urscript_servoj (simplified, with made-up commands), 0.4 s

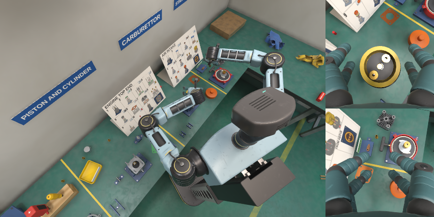R joints 105 47 -116 88 -115 81 13, 597 -374 248, 31 -50 -81, -85 -53 0, 32, tips 19 -24 131, 19 23 131, -19 24 131, -19 -23 131. L joints 71 10 -87 103 -144 73 -28, 472 -127 212, 54 -36 -76, -55 -83 -1, 96, tips 18 56 131, 19 -56 131, -19 -55 132, -19 56 131. Torso joints 794. Base. Camera 56 337 1144, 38 -22 -90, -49 -87 0
right: servoj([1.8246, 0.8176, -2.0297, 1.5294, -2.0140, 1.4125, 0.2245])
right: rq_move(183)
right: set_thumb([0.019, -0.024, 0.131])
right: set_index([0.019, 0.023, 0.131])
right: set_middle([-0.019, 0.024, 0.131])
right: set_ring([-0.019, -0.023, 0.131])
left: servoj([1.2332, 0.1798, -1.5233, 1.7950, -2.5190, 1.2693, -0.4843])
left: rq_move(37)
left: set_thumb([0.018, 0.056, 0.131])
left: set_index([0.019, -0.056, 0.131])
left: set_middle([-0.019, -0.055, 0.132])
left: set_ring([-0.019, 0.056, 0.131])
set_torso([0.794])
set_base([0.000, 0.000, 0.0000])

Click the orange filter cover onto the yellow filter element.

right: servoj([1.7360, 0.9481, -2.1350, 1.8498, -2.2711, 1.3670, 0.4455])
right: rq_move(164)
right: set_thumb([0.019, -0.028, 0.131])
right: set_index([0.019, 0.028, 0.131])
right: set_middle([-0.019, 0.028, 0.131])
right: set_ring([-0.019, -0.028, 0.131])
left: servoj([1.3019, 0.3359, -1.4270, 1.8647, -2.4005, 1.2645, -0.5758])
left: rq_move(36)
left: set_middle([-0.019, -0.055, 0.131])
set_base([0.000, 0.000, -0.0001])
